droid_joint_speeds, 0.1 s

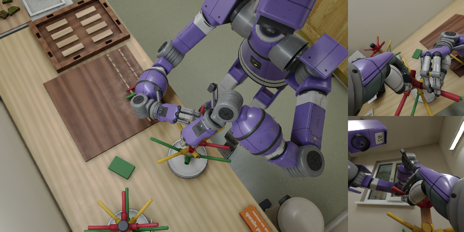R joints 55 19 -29 84 143 -77 -56, 404 24 240, -54 82 -17, 23 34 91, 6, tips 15 37 124, 24 57 125, 6 58 125, -11 43 56. L joints 107 36 -63 114 71 -98 57, 471 64 258, -17 1 -99, -95 26 16, 22, tips 14 -25 124, 23 -60 125, 6 -64 125, -10 -43 56. Torso joints 459. Base. Camera 817 237 1266, -32 -25 -92, -72 69 6

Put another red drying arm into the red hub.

[0.02, -0.03, -0.01, -0.06, -0.01, -0.02, -0.02, 1.00, 0.000, 0.000, 0.000, 0.000, 0.000, 0.000, 0.000, 0.000, 0.000, 0.000, 0.000, 0.000, 0.00, 0.00, 0.00, 0.00, 0.00, 0.00, 0.00, 0.92, 0.000, 0.000, 0.000, 0.000, 0.000, 0.000, 0.000, 0.000, 0.000, 0.000, 0.000, 0.000, 0.000, 0.000, 0.000, 0.00]
